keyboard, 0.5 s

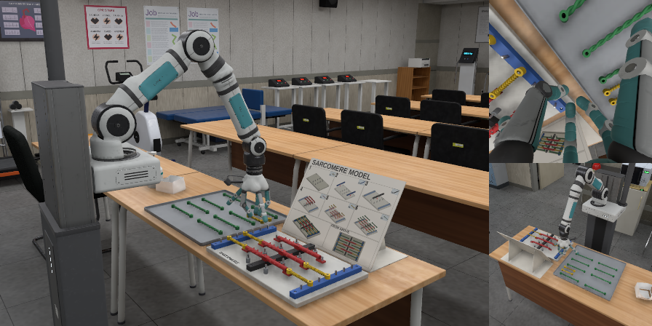R 30 601 1661, 0 100 0, 81 0 59, 20, tips 0 -18 147, 113 -37 129, 10 15 146, -11 15 146, -110 -36 132. Base. Camera 1404, 0 24 97, 100 1 0

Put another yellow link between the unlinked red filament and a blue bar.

> d5 f17 w109 x1
